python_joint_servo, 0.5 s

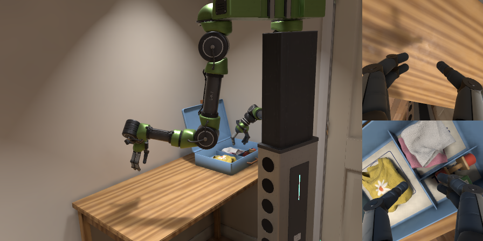R joints 25 2 86 45 -81 68, 527 -332 127, 33 -6 -94, -25 -97 -2, 54, tips 0 -36 146, 12 35 147, -12 35 147. L joints 45 1 100 49 -101 82, 435 426 200, 19 -3 -98, 50 -86 12, 52, tips 0 35 145, 12 -34 146, -12 -34 146. Torso joints 818. Base. Camera -940 1065 782, 81 -53 -24, -56 -83 -5
right.servo_j([0.441, 0.035, 1.501, 0.781, -1.422, 1.182])
right.gripper.move(0.054)
right.move_thumb(0.000, -0.036, 0.146)
right.move_index(0.012, 0.035, 0.147)
right.move_middle(-0.012, 0.035, 0.147)
left.servo_j([0.779, 0.012, 1.744, 0.848, -1.763, 1.435])
left.gripper.move(0.052)
left.move_thumb(0.000, 0.035, 0.145)
left.move_index(0.012, -0.034, 0.146)
left.move_middle(-0.012, -0.034, 0.146)
torso.move(0.818)
base.move(0.000, 0.000, 0.000)

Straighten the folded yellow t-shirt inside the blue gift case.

right.servo_j([0.385, -0.034, 1.570, 0.824, -1.243, 1.530])
right.gripper.move(0.062)
right.move_thumb(0.000, -0.040, 0.146)
right.move_index(0.012, 0.040, 0.147)
right.move_middle(-0.012, 0.040, 0.147)
left.gripper.move(0.053)
